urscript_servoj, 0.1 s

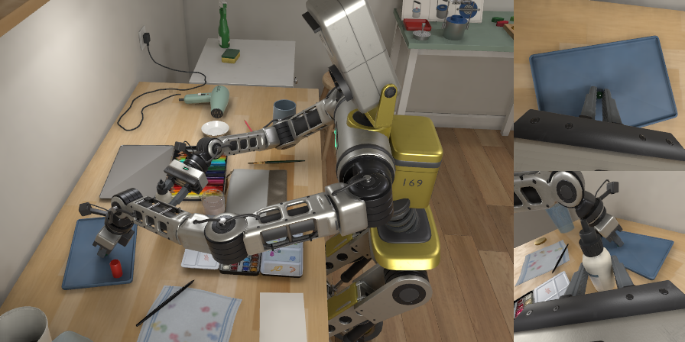R joints 42 22 -48 92 -112 37 -24, 548 47 101, 46 83 -31, 87 -49 0, 41. L joints 78 20 -85 50 69 -56 -156, 686 161 24, 47 -8 -88, -18 -98 0, 12. Torso joints 301. Base. Camera 202 998 944, 8 -80 -60, -99 -10 0
servoj([0.7307, 0.3836, -0.8332, 1.6059, -1.9471, 0.6374, -0.4130]) # right
rq_move(160) # right
servoj([1.3584, 0.3453, -1.4922, 0.8697, 1.2119, -0.9813, -2.7209]) # left
rq_move(228) # left
set_torso([0.301])
set_base([0.000, 0.000, 0.0000])

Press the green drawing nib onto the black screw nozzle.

servoj([0.7303, 0.3841, -0.8330, 1.6072, -1.9475, 0.6370, -0.4125]) # right
rq_move(186) # right
servoj([1.3666, 0.3612, -1.4933, 0.9063, 1.2059, -0.9951, -2.7000]) # left
rq_move(238) # left
set_base([0.000, 0.000, 0.0003])
